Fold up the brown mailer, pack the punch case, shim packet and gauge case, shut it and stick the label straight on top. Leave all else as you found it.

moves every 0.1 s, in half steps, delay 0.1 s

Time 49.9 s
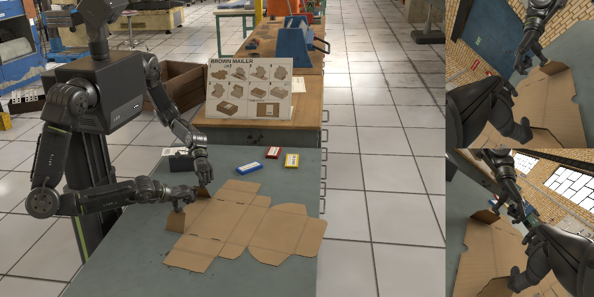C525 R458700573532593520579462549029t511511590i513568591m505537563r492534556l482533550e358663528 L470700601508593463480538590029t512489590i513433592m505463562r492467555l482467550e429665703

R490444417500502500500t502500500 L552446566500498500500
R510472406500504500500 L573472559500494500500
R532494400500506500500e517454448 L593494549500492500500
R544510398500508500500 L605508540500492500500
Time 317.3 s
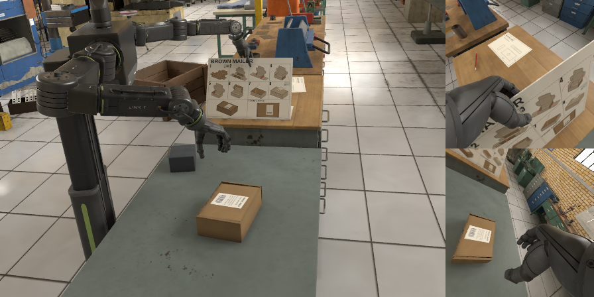C525 R485633536500600500580500560053t513507604i518572606m504572605r489573602l477574592e396574504 L527637783520584450467458416025t513480605i518442605m503444605r490444602l477437592e444583748

Lt500495500i500505500m500505500r500506500l500503500
Lt500495500i500505500m500505500r500506500l500504500
Lt500496500i500505500m500505500r500506500
Lt500495500i500505500m500505500r500506500l500504500
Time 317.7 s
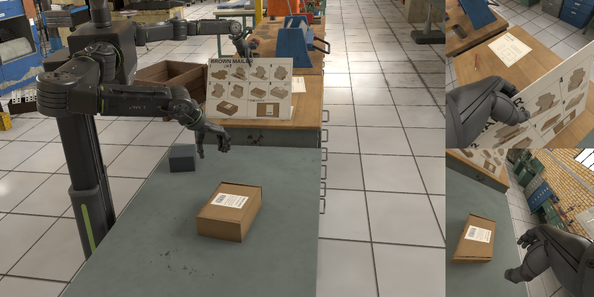C525 R485633536500600500580500560053t513507604i518572606m504572605r489573602l477574592e396574504 L527637783520584450467458416013t513475605i518448605m503450605r490451603l477441592e444583748

Lt499495500i500505500m500506500r500506499l500505500
Lt499495500i500505500m500506500l500506500
Lt500495500i500505500l500506500
L497496495502500500500t500495500i500505500l500506500
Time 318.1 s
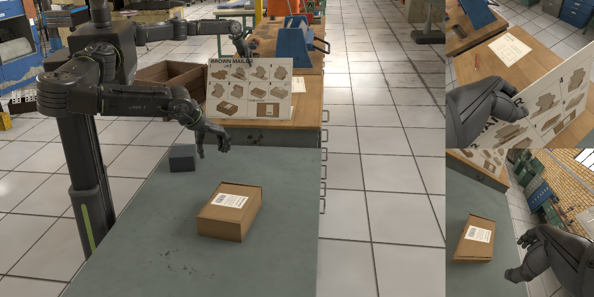C525 R485633536500600500580500560053t513507604i518572606m504572605r489573602l477574592e396574504 L527638783520584450467458416002t512469605i518454606m503456606r490458602l477447592e444583748

L495488483508500499500t500498499i500502499r500502500l500508499
L490480466515500496500t502485494i499508496m500505497r500504500l500511499
L484474451521500496500t504473486i498515492m501509495
L482470442523500494500t505465479i498518490m501510494
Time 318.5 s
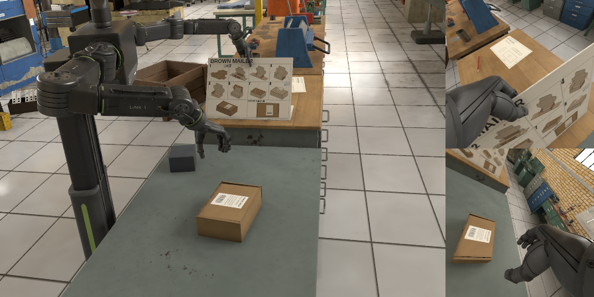C525 R485633536500600500580500560053t513507604i518572606m504572605r489573602l477574592e396574504 L527636779521587455467463413000t513468605i518457606m503458605r489460602l476457592e439582751

L483470444523502494500r501505497
L488468453519502495500t504466480i497519489m500511494r502507497
L493460470i497520489
L496452485504500499500r501505497
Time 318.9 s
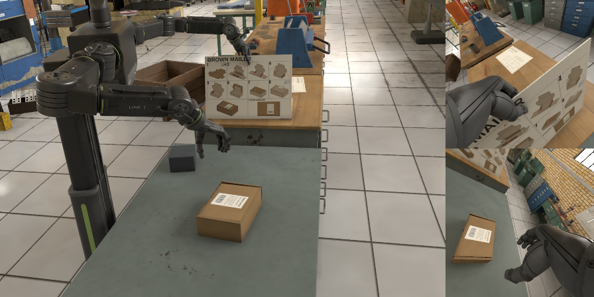C525 R484633536500600500580500560053t513507604i518572606m504572605r489573602l477574592e396574504 L524631771524592468465477409000t514466604i518456605m504458605r490461602l477460591e430579756

L497448495
L496450499
L496466499
L496482499
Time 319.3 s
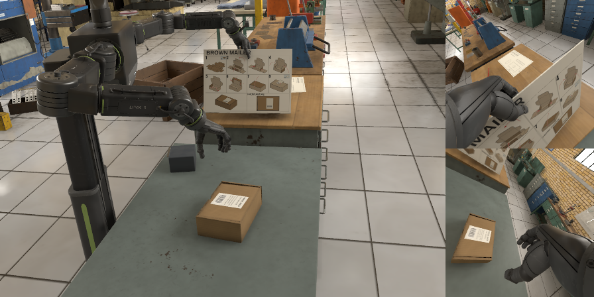C525 R485633536500600500580500560053t513507604i518572606m504572605r489573602l477574592e396574504 L524623770524592469465478409000t514466604i518455606m504459605r489462601l477460591e429577757

hold
Lt502467480i498521489m501510495r501503499
L498496500
hold
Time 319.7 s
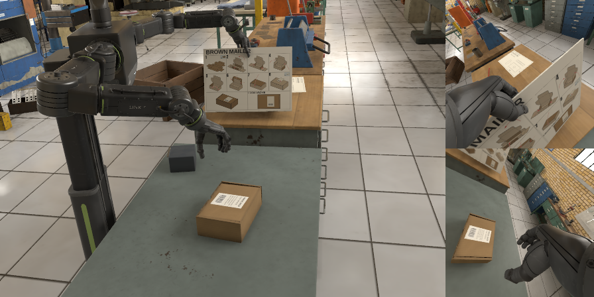C525 R485633536500600500580500560053t513507604i518572606m504572605r489573602l477574592e396574504 L524622770524592469465478409000t514466604i518455606m502459605r489462602l477460591e429576757

B496496500
B488488499
B479479499
Lr501504498 B472472498
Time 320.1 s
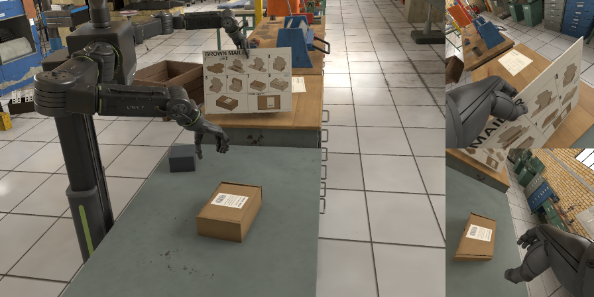C525 R482633533500600499580501560053t513507604i518572606m504572605r489573602l477574592e393574502 L522623768524592468465477409000t514466604i518455606m501459605r489462602l477460591e426576754

B466466498
Lt502468481m503510494 B460461498
B457457498
B455455497
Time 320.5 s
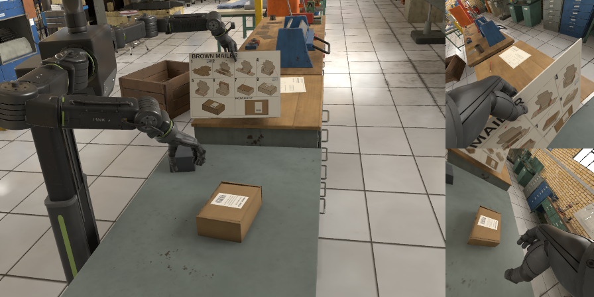C525 R465633515500600500580500559053t513507604i518572606m504572605r489573602l477574592e378574487 L506621749524592468465478409000t514466604i517455606m502459605r490462602l477460591e412576739

B455455497
B456456498
B459459498
Lt501468481r501504498 B464464498
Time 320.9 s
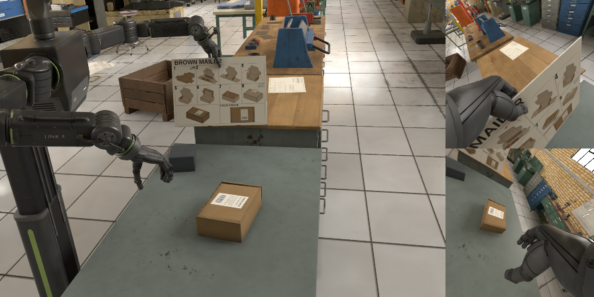C525 R445633494500600500581500559053t513507604i518572606m504572605r489573602l477574592e358574466 L488622728524592468464478409000t514466604i517455606m502459605r490462602l477460591e395576719

B470470498
B477476498
B485484499
B493493500
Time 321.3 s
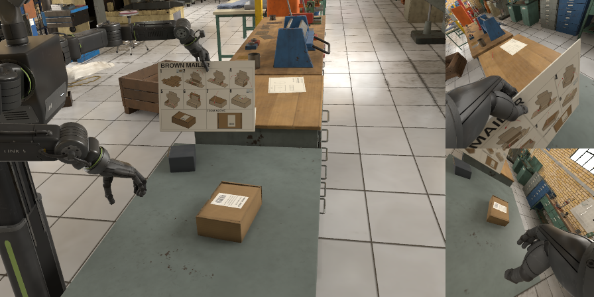C525 R432633480501600500581500558053t513507604i518572606m504572605r489573602l477574592e344574452 L476621714524592468463478410000t514466604i517455606m502459605r489462602l477460591e382577704

hold
Lt500468481i498522488
hold
hold
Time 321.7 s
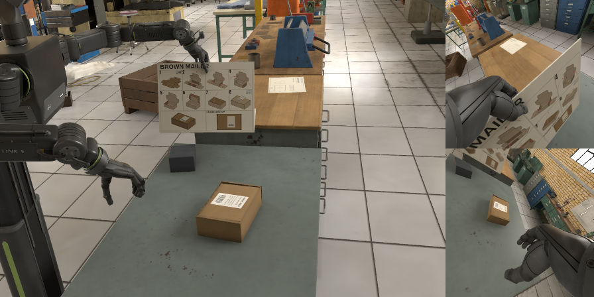C525 R432633481500600500581500558053t513507604i518572606m504572605r489573602l477574592e343574451 L476622714523592468464478410000t513466604i518455606m502459605r489462602l477460591e380577702

hold
hold
hold
hold
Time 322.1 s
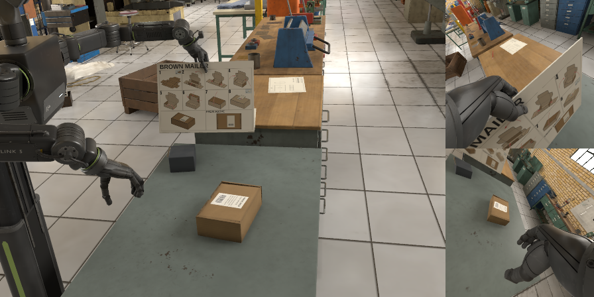C525 R431633480500600500581500558053t513507604i518572606m504572605r489573602l477574592e342574451 L476621714524592468463478410000t513466604i518455606m502459605r489462602l477460591e380576703

hold
hold
Lt499468481r502505498
hold
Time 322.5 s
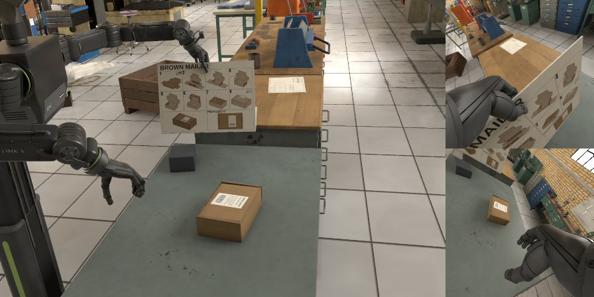C525 R432633480500600500581500558053t513507604i518572606m504572605r489573602l477574592e342574451 L476622714523592468464478410000t513466604i518455606m502459605r489462602l477460591e380576703

L494494489
L494494466
L489494437500502500500
L480496407500508500500
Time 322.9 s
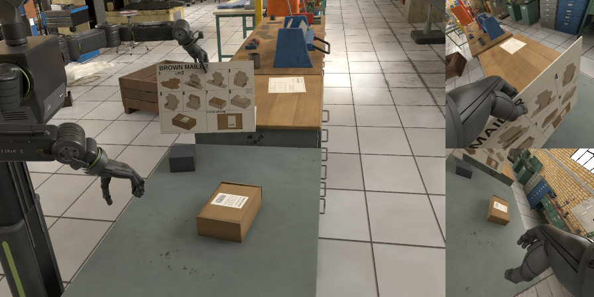C525 R431633480500600500581500558053t513507604i518572606m504572605r489573602l477574592e342574451 L476622711524592468463478410000t513466604i518455606m502459605r491462602l477460591e380576703

L469496387498514500500
L464496378498522500500
L463496376498530500500
L465498376500534502500
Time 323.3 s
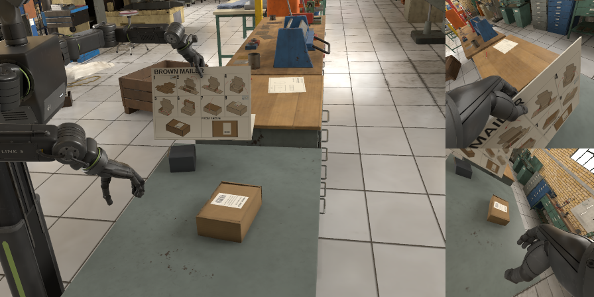C525 R431633480500600500581500558053t513507604i518572606m504572605r489573602l477574592e342574451 L471621691521592466455479413000t513466604i518455606m502459605r491462602l477460591e377577704

L465498374500536502500e506496501
L465498374498536502500e509496495
L465496374498536500500e515496495
L463498374498536500500e522498492
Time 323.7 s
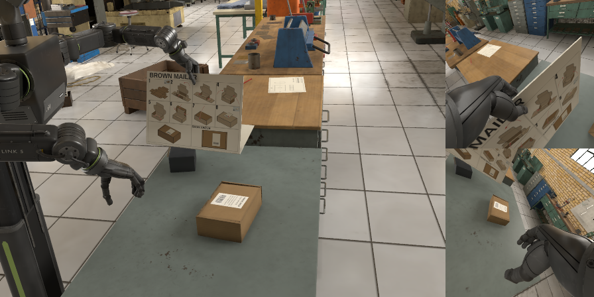C525 R432633480500600500581500558053t513507604i518572606m504572605r489573602l477574592e342574451 L465621669513592463438479424000t513466604i518455606m502459605r491462602l477460591e377577704

L463498374498536500500e529500487
L461498374498536502500e535500484
L461496375500536502500t498468481r500505497e542500481
L461496375500538502500e547500476
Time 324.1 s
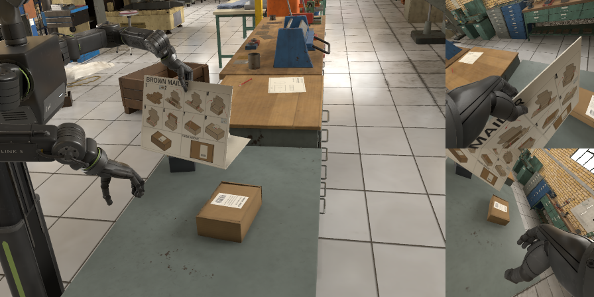C525 R431633480500600500581500558053t513507604i518572606m504572605r489573602l477574592e342574451 L458621647505592461423479439000t513466604i518455606m502459605r491462602l477460591e381576702

L461498375500536500500e551502472
L461498375498536500500e558494467
Re502498502 L458498377498536500500e562482460
L458496377498536502500e565476450
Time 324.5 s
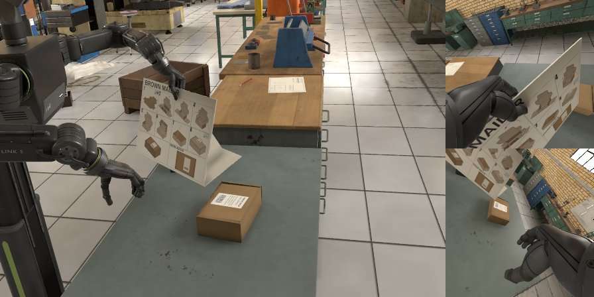C525 R432633480500600500581500558053t513507604i518572606m504572605r489573602l477574592e342574451 L452621625497592461412479458000t513466604i518455606m502459605r489463602l477460591e390576697

L456498379500536502500e566470446
L456498379500536500500e567474439
L456502381500536500500e566486434
L456508381498534500500e566496426
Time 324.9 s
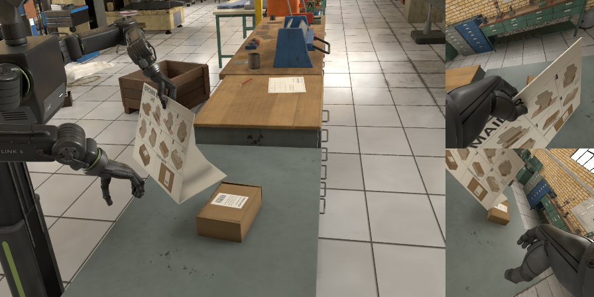C525 R431633480500600500581500558053t513507604i518572606m504572605r489573602l477574592e342574451 L444622603488592463405479478000t513466604i518455606m502459605r489463602l477460591e402572688

L455518383498534500500e563504419
Re502504498 L455530385498534500500
L458544389500536500500
L461558396500536500500
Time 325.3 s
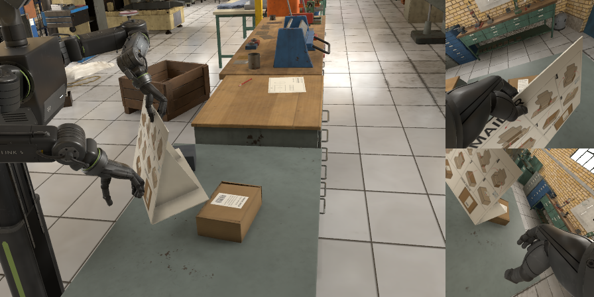C525 R432633480500600500581500558053t513507604i518572606m504572605r489573602l477574592e342575451 L437626582481592466402479498000t513466604i518455606m502459605r489462602l477460591e413572674

L465572409498536500500
L471580424498534500500t498468482r502505497
L478578441498534500500e514564452
L485570459498534500500
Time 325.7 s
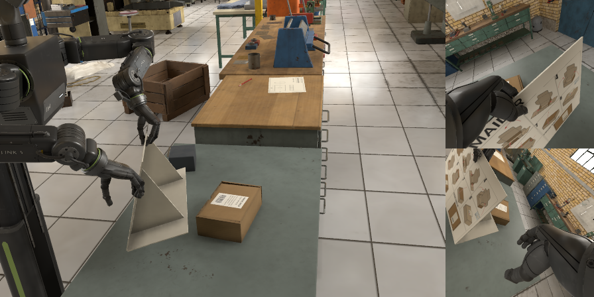C525 R432633480500600500581500558053t513507604i518572606m504572605r489573602l477574592e342574451 L430641564473592472405478522000t512467604i518456605m502459605r489462602l477460591e421582657

L490552476498530500500
L496530489
hold
L498502502500502500500
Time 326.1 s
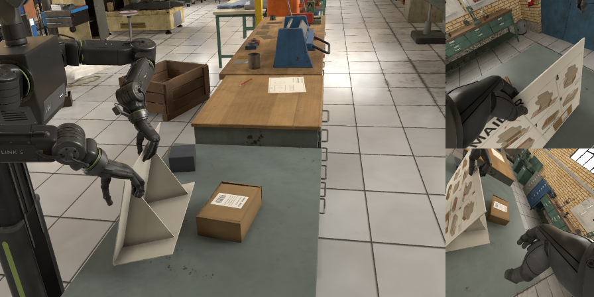C525 R432633480500600500581500558053t513507604i518572606m504572605r489573602l477574592e342574451 L429648561469592475409479535000t512467604i518456605m502459605r489462602l477460591e421587655

hold
hold
hold
hold
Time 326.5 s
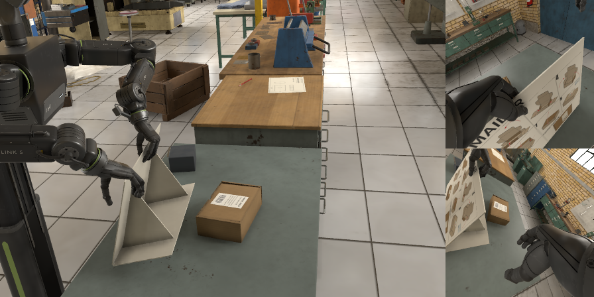C525 R431633480500600500581500558053t513507604i518572606m504572605r489573602l477574592e342574451 L429648561469592476409478535000t512467604i518456605m502459605r489462602l477460591e421587655

R497498504 L499496506
R497496506
hold
L497498504
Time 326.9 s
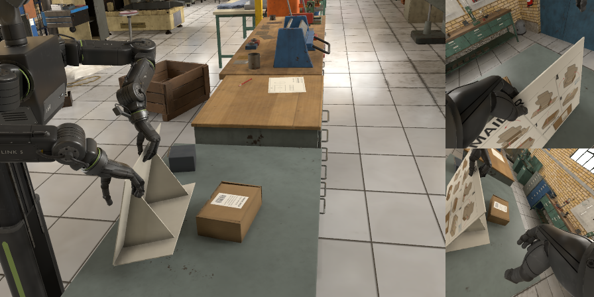C525 R431633480500600500581500558053t513507604i518572606m504572605r489573602l477574592e342574451 L429648561469592476409478535000t512467604i518456605m502459605r489462602l477460591e421587655

hold
hold
L494518511
L491536517
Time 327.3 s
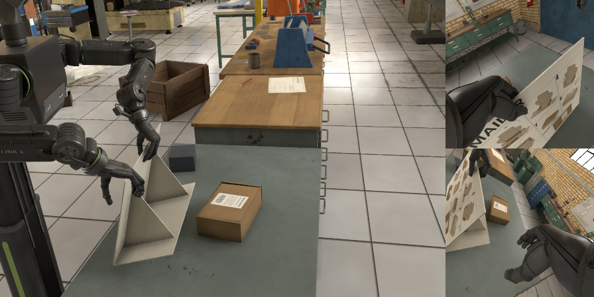C525 R431633480500600500581500558053t513507604i518572606m504572605r489573602l477574592e342574451 L429648561469592476409478535000t512467604i518456605m502459605r489462602l477460591e421587655

L491542517
L496536511
L510528502501500504500
L525522496502500511500
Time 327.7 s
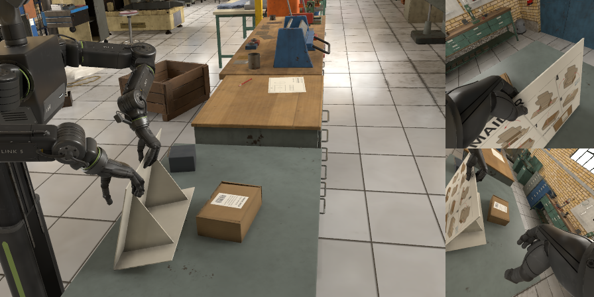C525 R431633480500600500581500558053t513507604i518572606m504572605r489573602l477574592e342574451 L429655563469592476409478535000t512467604i518456605m502459605r489463602l477460591e420591657

L542522491505500519500e511490469
L550522490506500523500t497468481i498522488r502506496
L554522491506500523500
L548520492504500521500
